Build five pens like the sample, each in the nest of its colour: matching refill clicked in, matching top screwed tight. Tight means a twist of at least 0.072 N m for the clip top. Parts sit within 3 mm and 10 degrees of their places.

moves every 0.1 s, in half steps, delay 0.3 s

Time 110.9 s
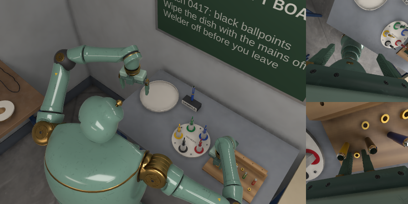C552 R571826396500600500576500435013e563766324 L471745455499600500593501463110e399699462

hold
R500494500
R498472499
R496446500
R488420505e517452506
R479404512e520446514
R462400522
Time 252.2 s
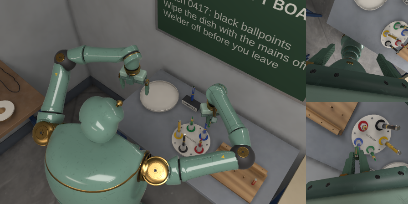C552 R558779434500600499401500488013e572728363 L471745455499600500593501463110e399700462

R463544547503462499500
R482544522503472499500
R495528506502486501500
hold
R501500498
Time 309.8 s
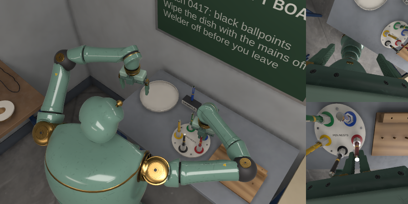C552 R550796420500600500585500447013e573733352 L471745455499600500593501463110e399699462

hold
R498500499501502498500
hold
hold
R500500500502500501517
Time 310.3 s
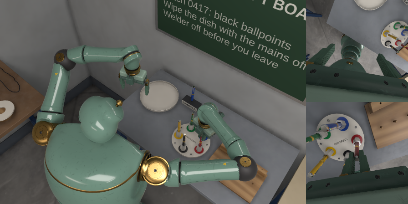C552 R550796420500600499563500422013e573732352 L471745455499600500593501463110e399699462

hold
hold
hold
R498494499
R499472497
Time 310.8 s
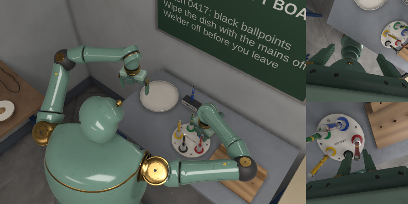C552 R550796420500600500563500422030e573733352 L471745455499600500593501463110e399699462

R501446498
R505424494
R513414487
R538426468
R561450454
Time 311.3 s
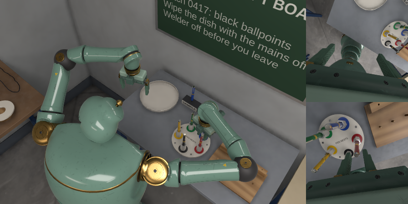C552 R550790419500600500563500422030e573731351 L471745455499600500593501463110e399699462

R561470454
R547482463
R526490479
hold
hold
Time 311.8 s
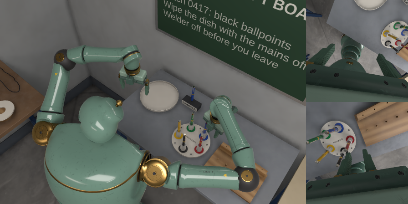C552 R561774411499600501563501422030e572732341 L471745455499600500593501463110e399699462

hold
hold
hold
hold
hold
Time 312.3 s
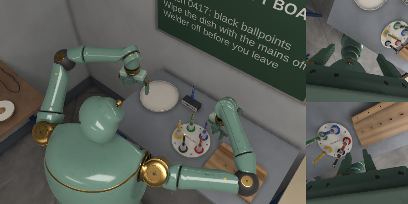C552 R564773409500600500563500422030e572733338 L471745455499600500593501463110e399699462

hold
hold
hold
hold
hold
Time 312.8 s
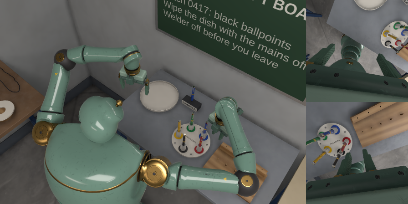C552 R564773409500600500563500422030e572733338 L471745455499600500593501463110e399699462

done
